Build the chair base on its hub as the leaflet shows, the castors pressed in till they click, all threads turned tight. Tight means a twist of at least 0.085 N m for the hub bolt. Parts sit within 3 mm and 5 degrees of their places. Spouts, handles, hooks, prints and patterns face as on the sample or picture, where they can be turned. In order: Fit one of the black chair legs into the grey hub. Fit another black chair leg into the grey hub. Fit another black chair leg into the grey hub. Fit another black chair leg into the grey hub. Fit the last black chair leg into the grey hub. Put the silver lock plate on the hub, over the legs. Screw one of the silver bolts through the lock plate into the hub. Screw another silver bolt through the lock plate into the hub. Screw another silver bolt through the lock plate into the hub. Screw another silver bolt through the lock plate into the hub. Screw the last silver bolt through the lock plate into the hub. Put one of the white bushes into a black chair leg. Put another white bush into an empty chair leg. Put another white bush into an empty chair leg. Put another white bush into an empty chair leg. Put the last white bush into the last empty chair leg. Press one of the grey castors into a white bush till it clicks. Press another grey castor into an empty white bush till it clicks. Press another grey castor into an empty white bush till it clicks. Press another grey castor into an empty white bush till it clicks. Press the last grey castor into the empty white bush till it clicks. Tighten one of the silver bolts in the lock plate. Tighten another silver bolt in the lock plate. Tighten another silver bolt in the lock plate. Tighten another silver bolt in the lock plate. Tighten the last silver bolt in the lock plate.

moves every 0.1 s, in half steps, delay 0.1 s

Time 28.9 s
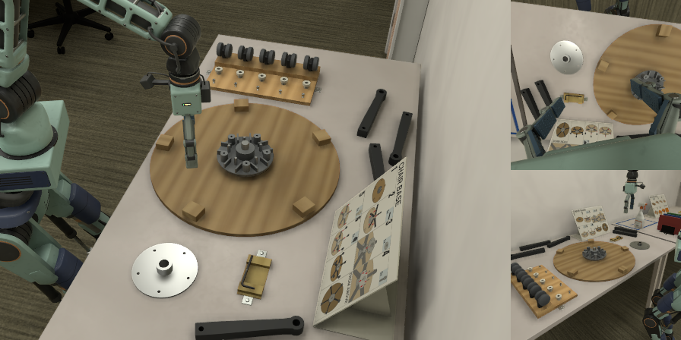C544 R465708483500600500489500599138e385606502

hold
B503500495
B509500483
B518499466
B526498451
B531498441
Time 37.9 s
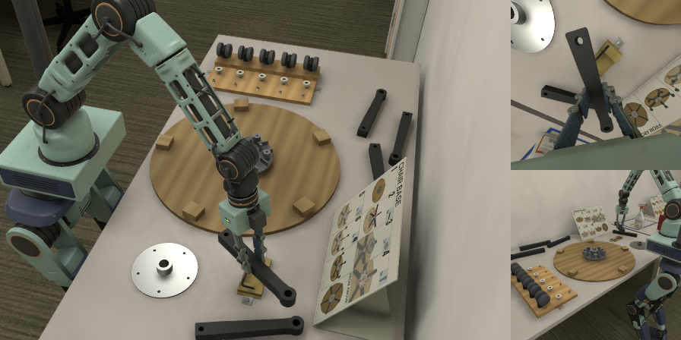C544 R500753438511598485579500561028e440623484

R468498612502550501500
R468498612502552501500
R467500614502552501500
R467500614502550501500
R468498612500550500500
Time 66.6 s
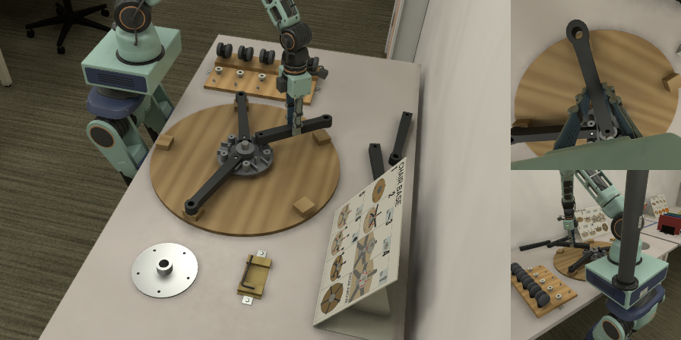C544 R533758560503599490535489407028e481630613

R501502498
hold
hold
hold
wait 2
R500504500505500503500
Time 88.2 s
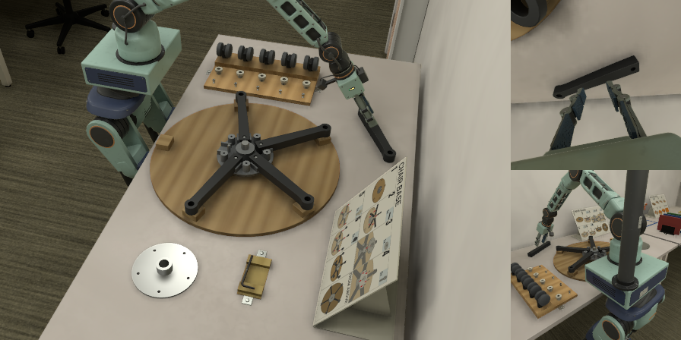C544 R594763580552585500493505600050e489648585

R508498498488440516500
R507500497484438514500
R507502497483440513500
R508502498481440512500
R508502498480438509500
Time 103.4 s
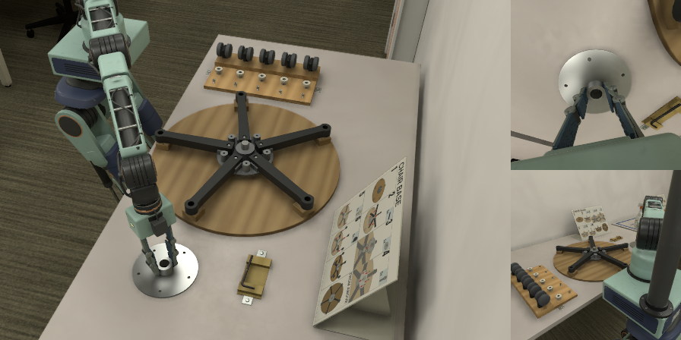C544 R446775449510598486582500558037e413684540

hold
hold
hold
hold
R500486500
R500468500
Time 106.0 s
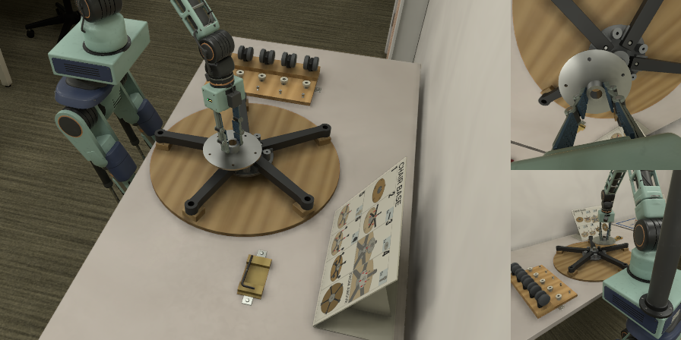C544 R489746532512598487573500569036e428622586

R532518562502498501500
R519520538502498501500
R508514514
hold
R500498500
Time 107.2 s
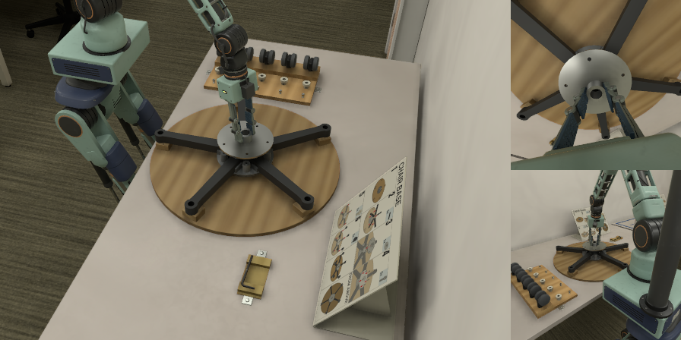C544 R496752547513598488572499570036e434623591

R498516499
R498516499
R498518499
R500516500
R500514500
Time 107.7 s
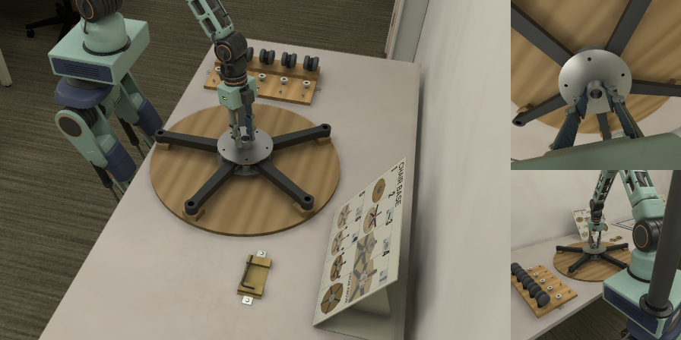C544 R496758547513598487572499569036e436625590

hold
hold
R500500500500500500519
hold
hold
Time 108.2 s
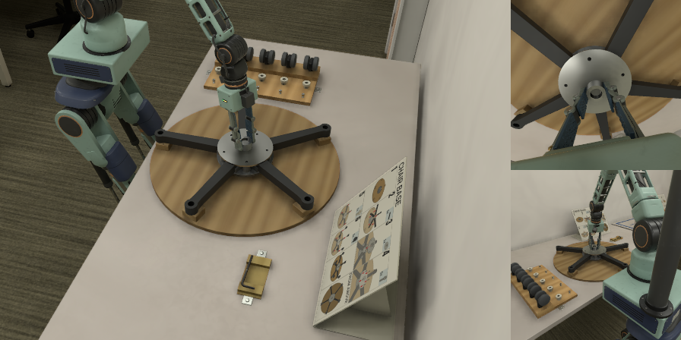C544 R496759547513598487572499569041e437627590

hold
R499498502
R499486502
R499472502
R499460513502494501500
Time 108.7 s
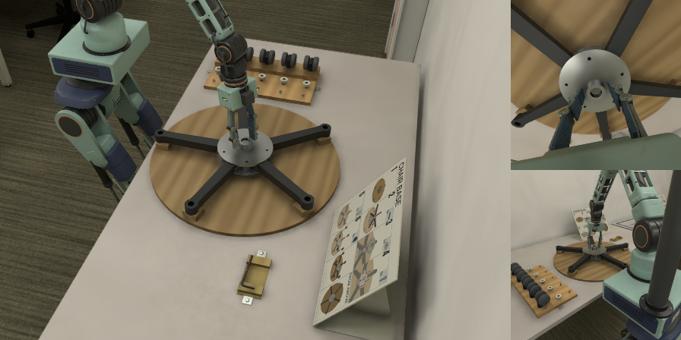C544 R496757547513598487572499569056e437626590

R496458533502484501500
R495468565502468504500
R493478595502454504500
R492488611504446505500
R491494612503444507471
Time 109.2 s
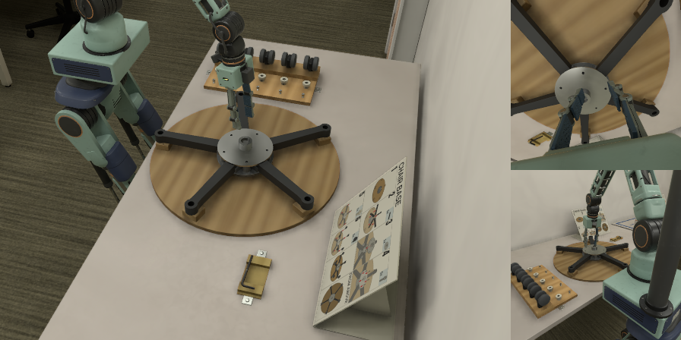C544 R495748563514599492551500586056e430619596

R490500614503444507500
R491502617503444507500
R492500615503444507500
R491500612500444507500
R491500612500446507500
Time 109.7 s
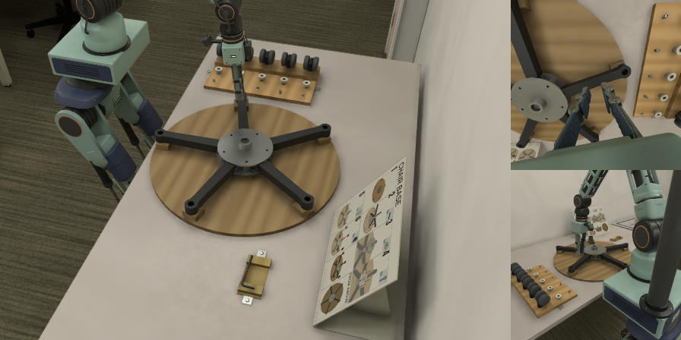C544 R492748595510600500499500600027e426614603

R490500614500446507500
R490504614500444507500e512502519
R489512611499444506500
R491528605499448506500
R492544599498452503500
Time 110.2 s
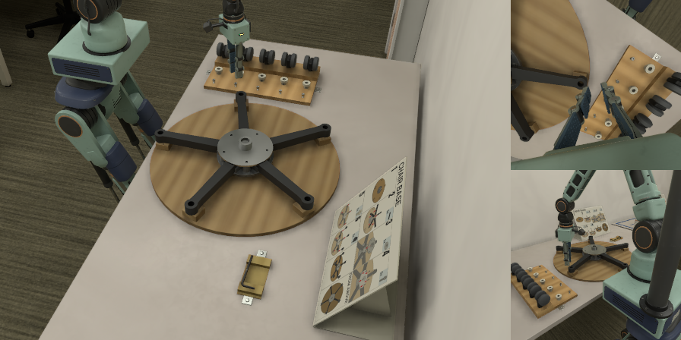C544 R489750626503600501449501586027e429614611

R496564575499462502500
R496572547501476503500
R499560525502488501500
R499538509
R499518502
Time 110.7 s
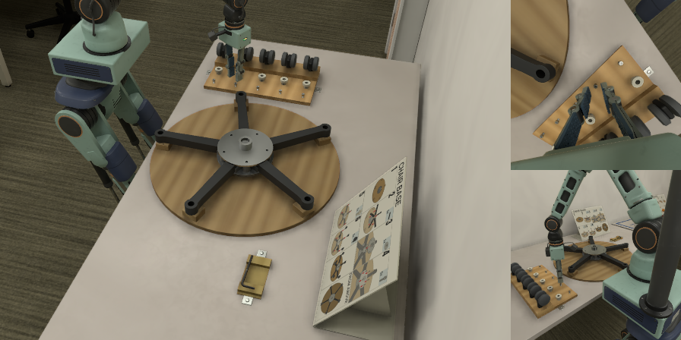C544 R488766641500600500429500570027e444622617

R501508498
hold
hold
hold
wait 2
R500512500500500500491
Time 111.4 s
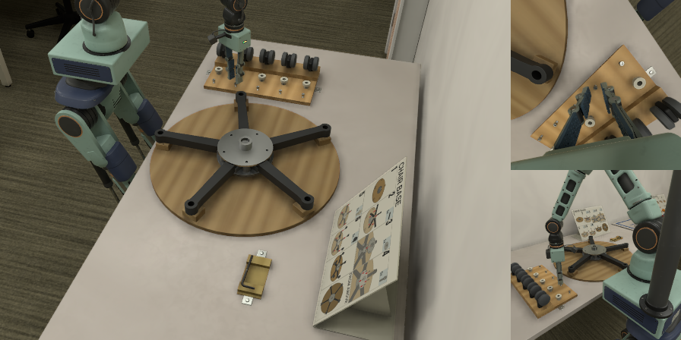C544 R488768641501600501429500570027e445624618

R502524501
R502524501
R501516498
R501508498
hold
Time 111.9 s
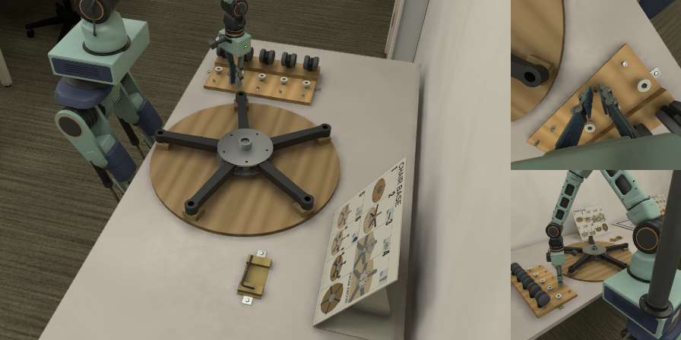C544 R488772641501600501429500570018e449626618

hold
R500500500500500500483
hold
hold
hold
hold
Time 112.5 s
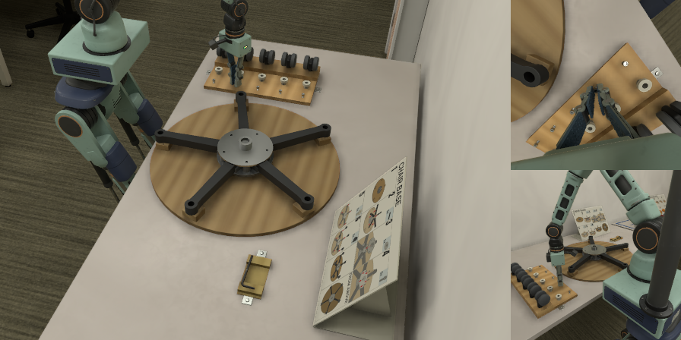C544 R488772641501600501429500570009e449627619

hold
hold
hold
R499486502
R500470500
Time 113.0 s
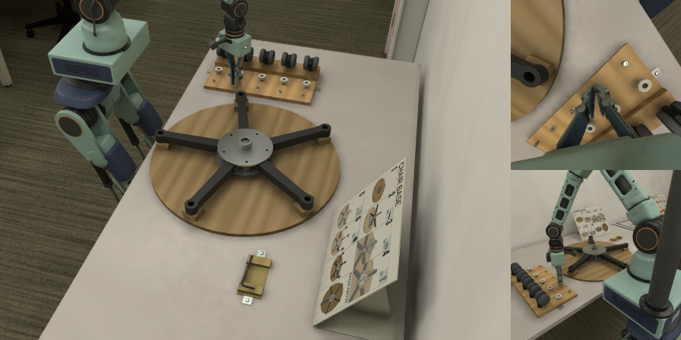C544 R488772641501600501429500570008e449627619

R500450493500498500500
R499436483499494502500
R498426458499488502500
R496426431500480500500
R492446408502472501500
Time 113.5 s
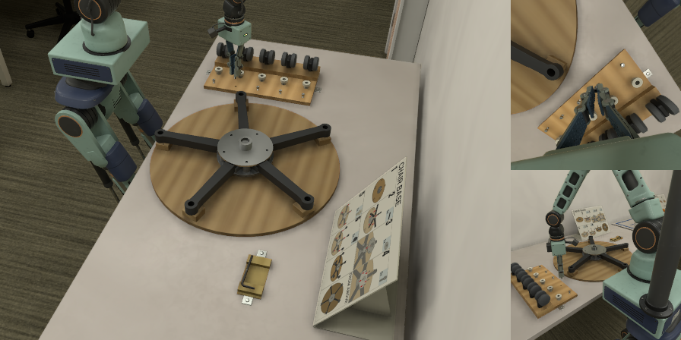C544 R488758636501600500426501567008e438619614

R491468393501468503500
R493486387499466502500
R492494384500466500500
R490500383500466500500
R491502381498464499500
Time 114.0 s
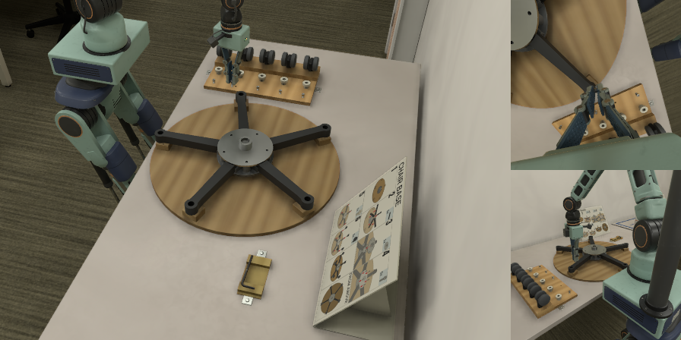C544 R486749608500600501409500542008e426615600

R492502384498464499500e476514440
R492500384497464501500e475518437
R491500386497466501500
R491500386498466499500
R492502384498464499500
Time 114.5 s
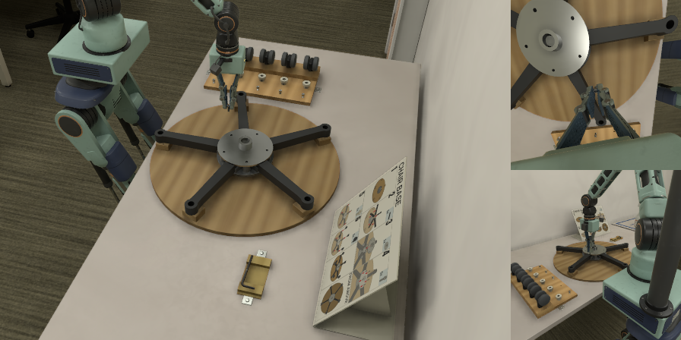C544 R484749576500600500401500510008e419620583

R491504386500464500500
R491510390500468500500
R492516403498472499500
R496522431497478501500
R499524460497486501500
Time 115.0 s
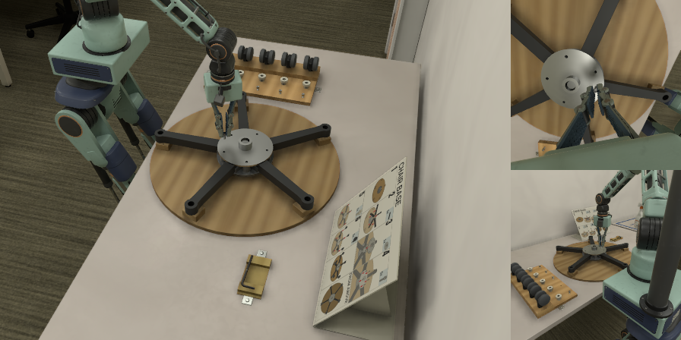C544 R482752546500600501402501479008e414630567

R499516483
hold
hold
R502500501
hold
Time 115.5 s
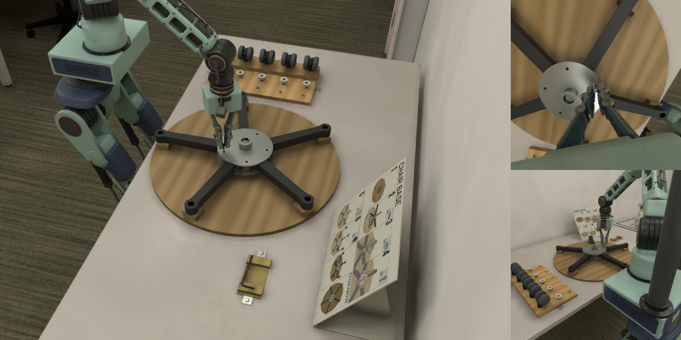C544 R481755540500600500404500473008e414633564

hold
hold
R500502500
R499508502
R499510502501500498500
R501510503
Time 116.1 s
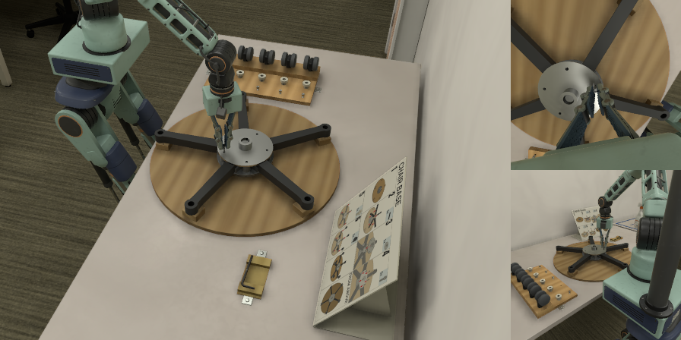C544 R481756541500600500404500474008e415633564

R500510500
R500512500
R500512500
R500512500
R500512500
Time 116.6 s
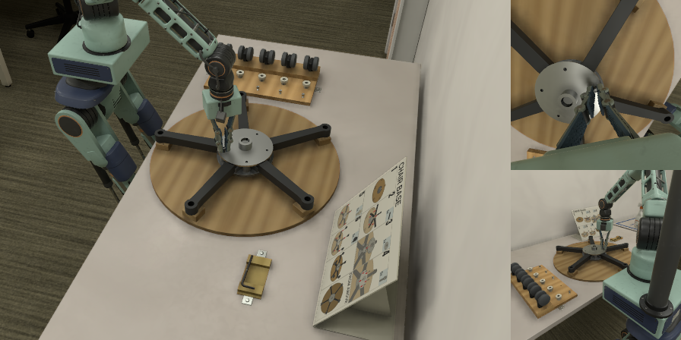C544 R481759541501600500404501474008e415635563

R500510500
R500500500
hold
hold
hold
hold
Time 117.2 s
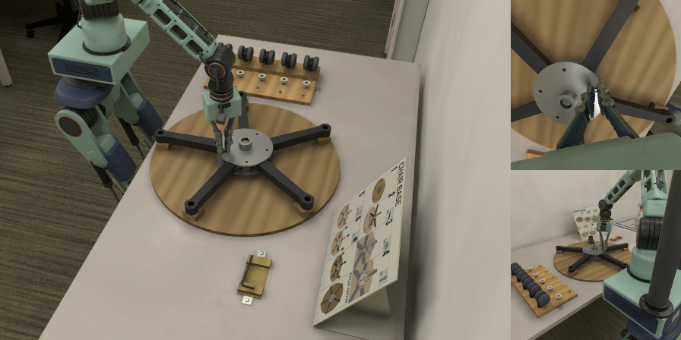C544 R481760541501600500404501474008e416635562

hold
R500500500500534500500
R500500500500572500500
R500500500499594502500
R499500502499604502500
R499500502500608500500
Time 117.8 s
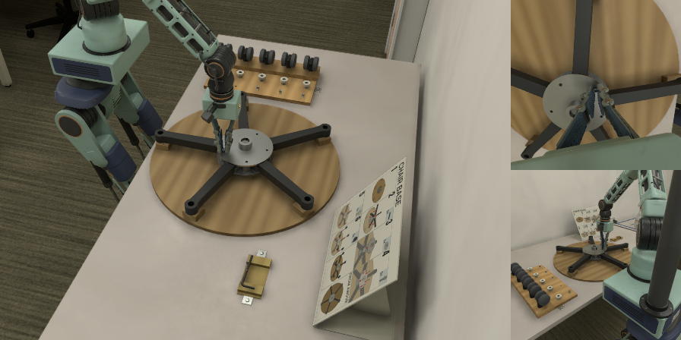C544 R481760541501600500404501528008e419633566

R499500502500610500500
R499500502501610503500
R499500502502612501500
R499500502500612500500
R499500502502610501500
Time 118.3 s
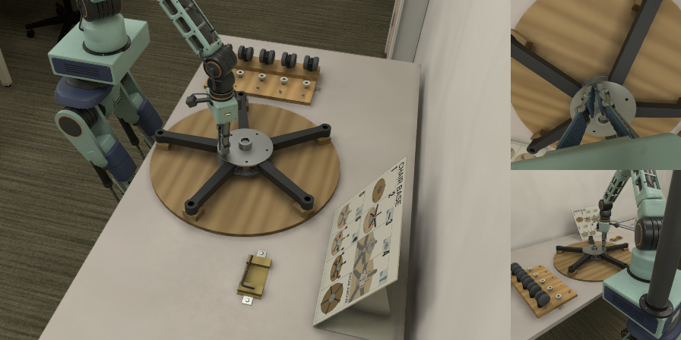C544 R481760540501600500476500597008e426630574

R499500502502610501500
R501500503502610501500
R501500503502610501500
R500500504502610501500
R500500504500610500500
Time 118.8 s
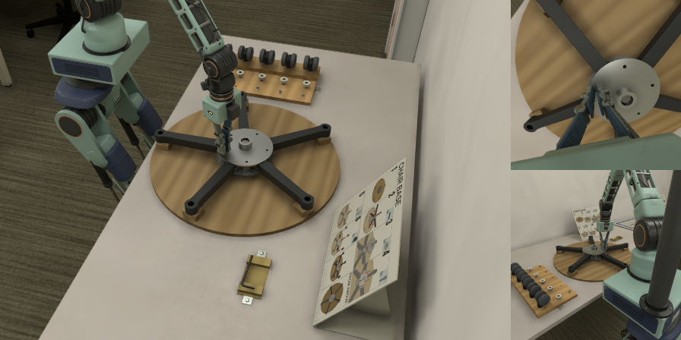C544 R481760540501600500572499569008e433629582

R500500504502610501500
R500500504502610501500
R500500504502608501500
R500500504502610501500
R501500506500610500500e521506523
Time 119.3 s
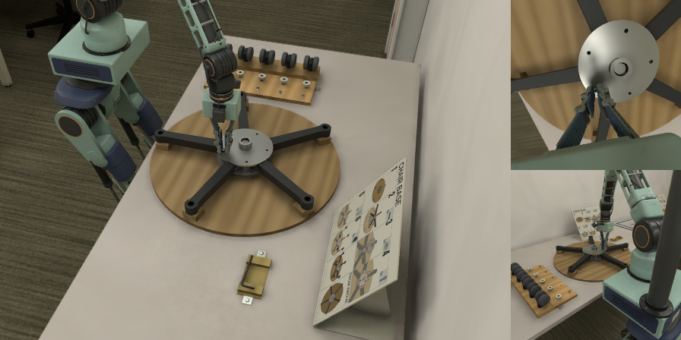C544 R481760540501600500596499472008e440629589

R501500506500610500500
R502500504502610501500
R502500504502610501500
R502500504500608500500
R502500504500598500500
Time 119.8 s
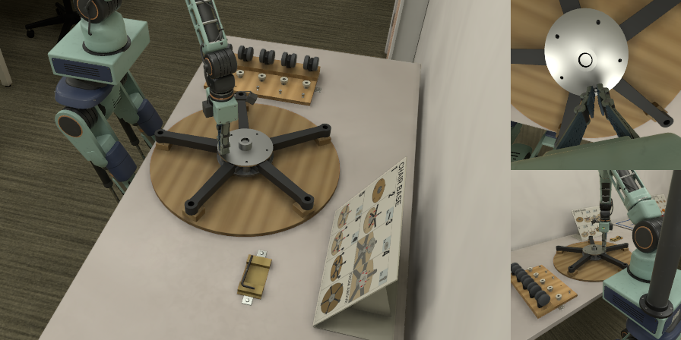C544 R481760540501600500525499403008e447632596

R502500504503584499510
R502500504501550498507
R501500503500516500500
hold
R500500500500492500500
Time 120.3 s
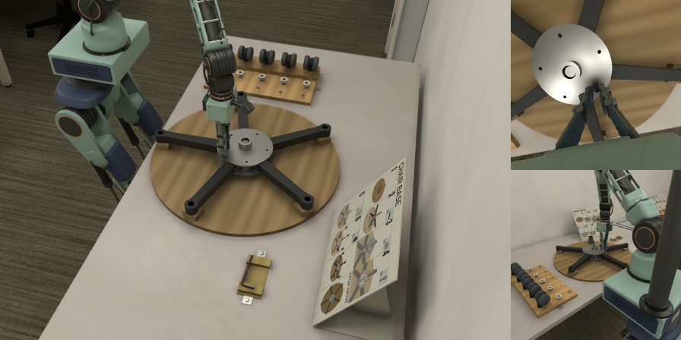C544 R481760541501600500474500403015e451633601

R500500500500462500500
R500498500500430500500
R500498500500408500500
R500500500500394500500
R501500498500390500500
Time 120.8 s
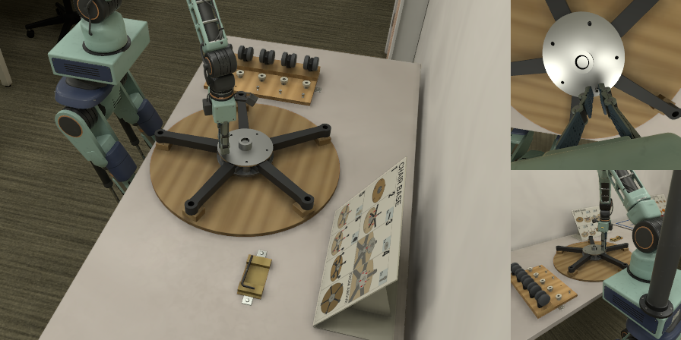C544 R481760541501600500531500405015e448632598

R498498499500390500500
R500498500500390500500
R500498500498392499500
R500500500498390499500
R497500501500390500500
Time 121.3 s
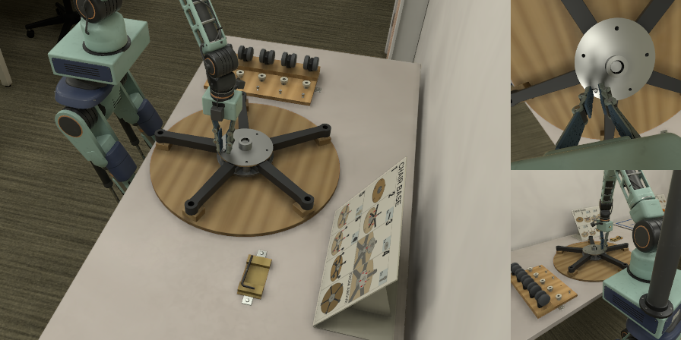C544 R481760541501600499598499478015e441629591

R500500500500388500500
R501500498500390500500
R500500500500390500500
R500500500500390500500
R500500500500390500500
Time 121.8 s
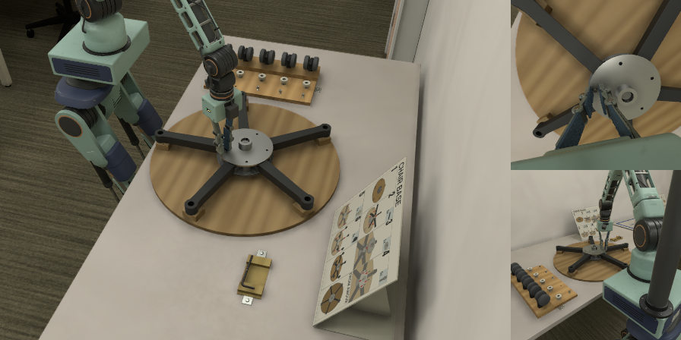C544 R481760541501600500567500574015e434628583

R500500500500390500500
R500500500500392500500
R500500500500390500500e470508465
R500500500500390500500
R498500499500390500500
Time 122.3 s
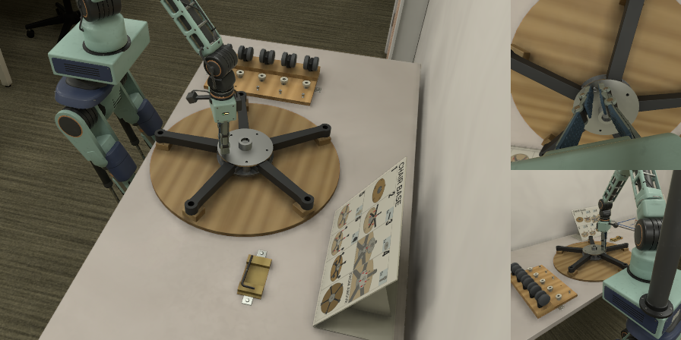C544 R482760541501600500470500595015e427629575

R500500500500388500500
R500502500500390500500
R500502500500390500500
R500500500500392500500
R500500500500402500500
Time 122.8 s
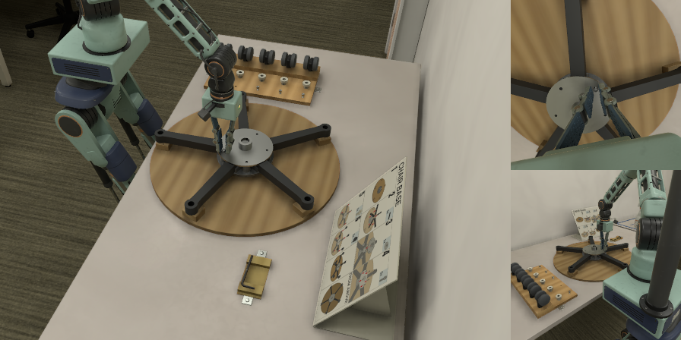C544 R481760541501600500402501522015e420632567

R498500499500416500500
R500500500500450500500
R500500500500482500500
hold
R500500500500500500485
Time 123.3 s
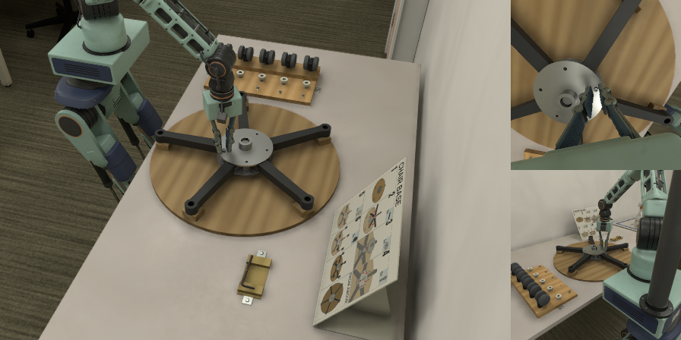C544 R481760541501600500404501471015e416635563

hold
hold
hold
hold
hold
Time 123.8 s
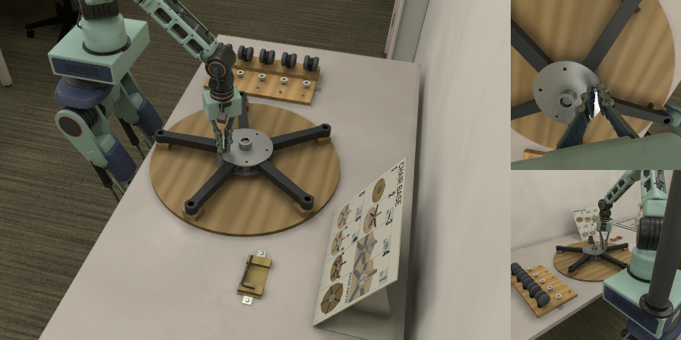C544 R481760541500600500404500471008e416635563

R500500500
hold
hold
R500500500500536500500
R500500500500572500500
R500500500500594500500
